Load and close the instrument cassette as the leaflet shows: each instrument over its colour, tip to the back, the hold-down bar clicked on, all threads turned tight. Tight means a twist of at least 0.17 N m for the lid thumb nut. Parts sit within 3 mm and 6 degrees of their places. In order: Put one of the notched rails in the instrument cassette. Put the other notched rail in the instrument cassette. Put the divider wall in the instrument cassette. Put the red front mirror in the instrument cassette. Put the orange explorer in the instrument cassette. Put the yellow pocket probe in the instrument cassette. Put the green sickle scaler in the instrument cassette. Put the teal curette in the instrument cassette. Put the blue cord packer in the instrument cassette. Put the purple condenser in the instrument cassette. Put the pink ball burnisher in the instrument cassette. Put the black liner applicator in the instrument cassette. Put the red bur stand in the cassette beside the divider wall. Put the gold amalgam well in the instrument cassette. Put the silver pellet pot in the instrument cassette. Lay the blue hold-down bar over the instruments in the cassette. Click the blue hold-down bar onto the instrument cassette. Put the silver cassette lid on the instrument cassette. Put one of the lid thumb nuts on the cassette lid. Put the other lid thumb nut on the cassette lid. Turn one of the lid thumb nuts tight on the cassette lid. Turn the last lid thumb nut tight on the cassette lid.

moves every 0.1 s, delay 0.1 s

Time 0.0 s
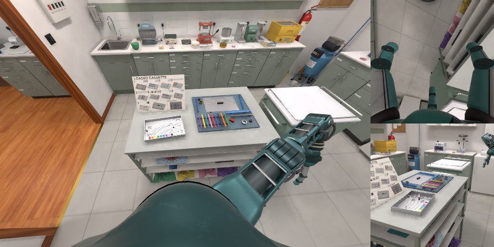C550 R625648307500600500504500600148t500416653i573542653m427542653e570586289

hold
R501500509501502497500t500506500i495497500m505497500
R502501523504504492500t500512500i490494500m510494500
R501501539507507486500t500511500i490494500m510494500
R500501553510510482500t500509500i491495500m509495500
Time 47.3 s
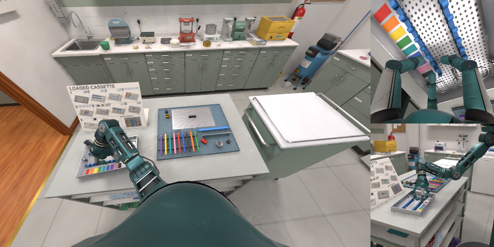C550 R399662322492600498575508566039t500473652i524514652m476514652e461626288

R518479505500507500500t500505500i496498500m504498500
R536489510500514499500i496498500m504498500
R553497515499521499500t500503499i496498499m503498499
R561500516499524499500t500509496i488493495m512493495
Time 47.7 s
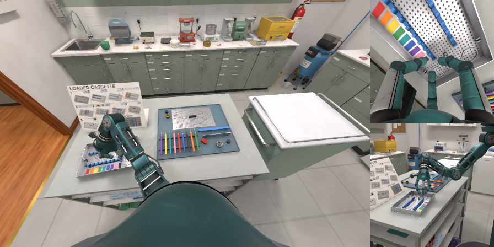C550 R415654326492600500587507549027t500479652i519511652m481511652e469630288

R561501516499524499500t500502499i498499499m502499499
R560501517499524499500t500506497i492495496m508495496
R560501517499524499500t500495503i505503503m495503503
R560501516499524498500
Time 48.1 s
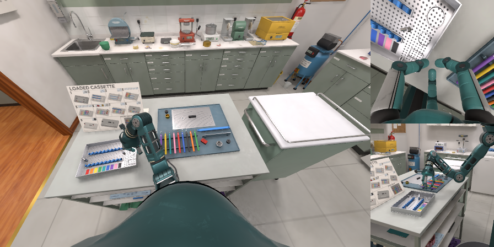C550 R438654332492600501598508519014t500484650i512507649m487508649e480636286

R560500516499524498500
R560500517499524498500i503502501
R560501517499524498500t500499500
R560501517499524499500
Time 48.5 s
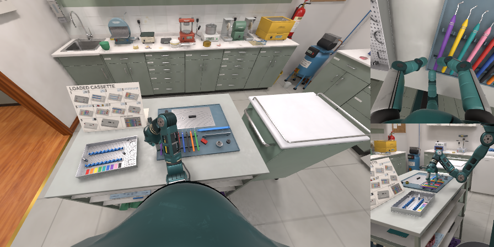C550 R464655339494600501598506482025t500479653i518510652m482511652e492639285

R560500517499523499500
R560500517499523498500
R560500517499524498500
R559500517500524498500
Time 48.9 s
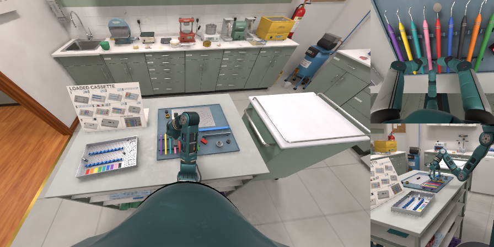C550 R491655346496600501586504448026t500479653i518511652m482511652e503639285

R560500517500524498500
R560500517499524498500
R560500517499524499500
R560500517500524499500
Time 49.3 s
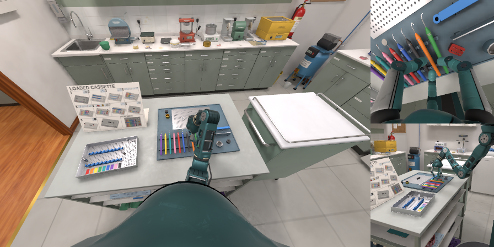C550 R517655353497600501561502421026t500478653i518511652m482511652e513637288

R560500517500524498500
R559500517499524498500
R557500517499523498500
R548500514500519498500
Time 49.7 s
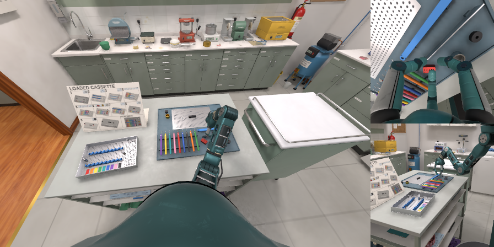C550 R544655360499600500528500404026t500478653i518511652m482511652e523632292

R536500511501514498500
R519500506501508499500
hold
R499499501500500499500
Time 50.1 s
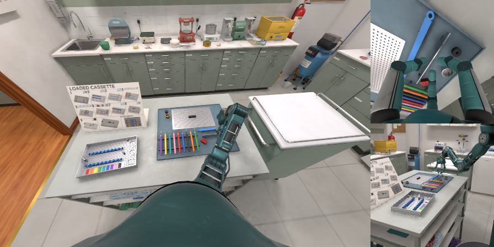C550 R557655364499600500511500401026t500478653i518511652m482511652e529627295

hold
R500501500
R501509498
R501516496
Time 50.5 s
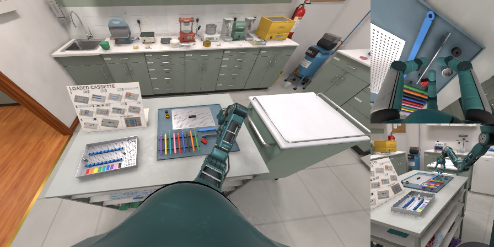C550 R557655364500600500511500401026t500478653i518511652m482511652e529627295

R500517496
R500514498
R500512500
R500511500
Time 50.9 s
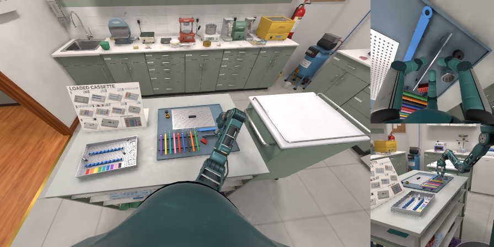C550 R557663363500600500511500401026t500478653i518511652m482511652e528630292

hold
hold
R500500500
R500500500
Rt500503500i498499500m502499500
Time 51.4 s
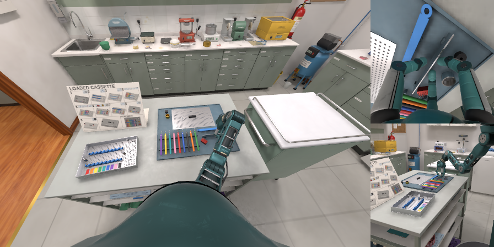C550 R557665363500600500511500401026t500478653i518511652m482511652e528630292

Rt500505500i496498500m504498500
Rt500505500m504497500
Rt500505500i496498500m505497500
Rt500505500i496497500m505497500
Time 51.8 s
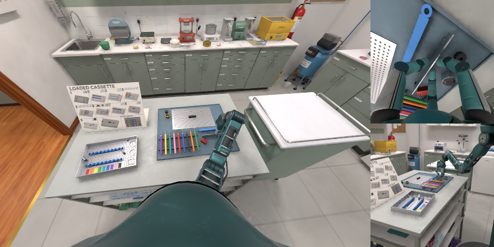C550 R557665363500600500511500401018t500483653i515509652m485509653e528630292

Rt500505500i496498500m505497500
Rt500505500i496497500m505497500
Rt500505500i495497500m505497500
Rt500501500m505497500
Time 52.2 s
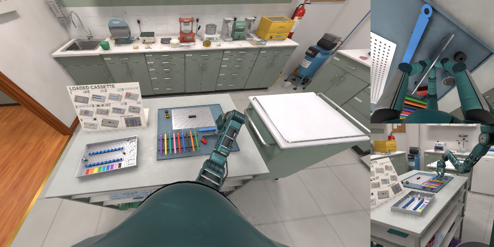C550 R557665363500600500511500401007t500489653i511506653m490506653e528630292

Rt500500499i499500499m506496499
Rt500510495i491495494m511494493
Rt500518490i481489487m519489485
Rt500524486i475486481m525485478
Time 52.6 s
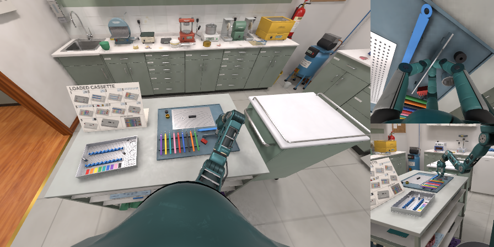C550 R557665363500600500511500401001t500489653i507504651m494504652e528630292

hold
Rm524486480
hold
hold
R500485500
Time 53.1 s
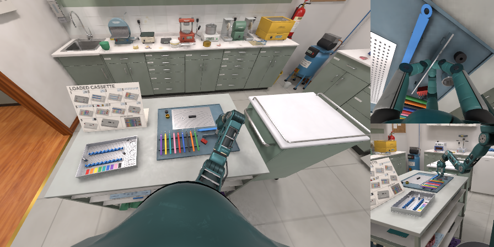C550 R557665363500600500511500401000t500490653i506503650m494503652e528630292

R499472500500499500500
R492471499500497500500
R482478497500494500500
R464487494500488500500
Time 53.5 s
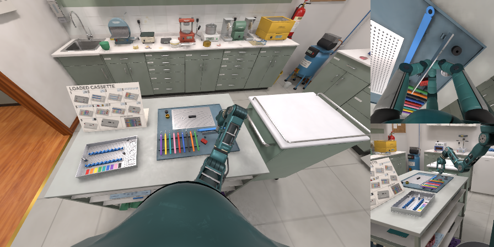C550 R555655362501600500514500401000t500490653i506503650m494503652e529628294

R447496491499483500500
R440500489499481500500
R439500489500480501500
R439500489500480501500
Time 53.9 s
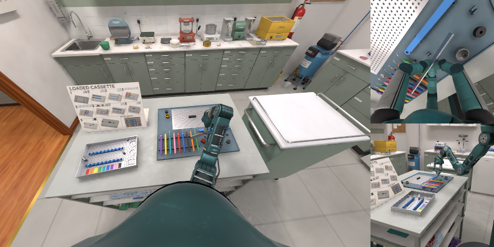C550 R533652359501600501539500408000t500490653i506503650m494503652e521632292

R439501490499479501500
R440501490499479501500
R440500490499480501500
R439500489500480500500
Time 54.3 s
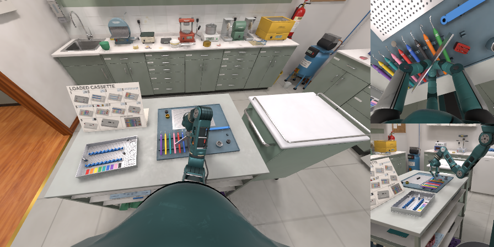C550 R506653354501600500565500424000t500490653i506503650m494503652e510636290

R439500489500480500500
R440500489499480501500
R440500490499480501500
R440500490500480501500
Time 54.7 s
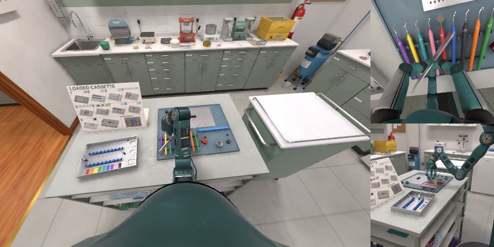C550 R479653350501600500585499447000t500490653i506503650m494503652e499637290

R440500490500480501500
R440500490500480501500
R440500489500480501500
R440500489500480501500
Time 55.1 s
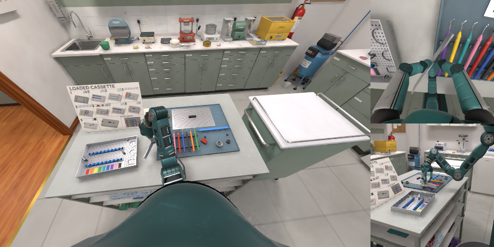C550 R453653345501600500597499476000t500490653i506503650m494503652e487635291

R440499490500480501500
R440499490500481501500
R442500490500481501500
R452500491500484501500
